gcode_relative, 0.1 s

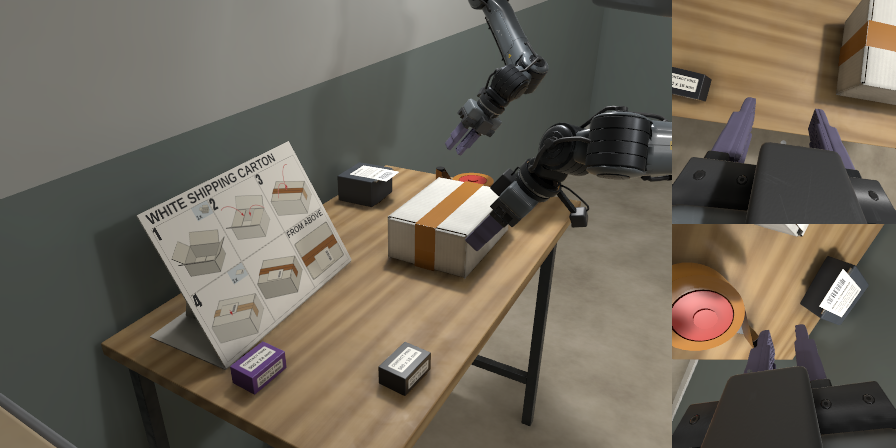R 270 -344 156, 52 -29 -81, 85 5 53, 25. L 437 194 193, 40 -43 -81, -72 -69 0, 60. Camera 840 1016 659, -16 -88 -44, -98 20 -5

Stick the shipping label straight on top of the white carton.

T1 G91 G1 X10.7 Y-1.4 Z-1.0 A1.1 B-1.8 C-3.7 S25.3
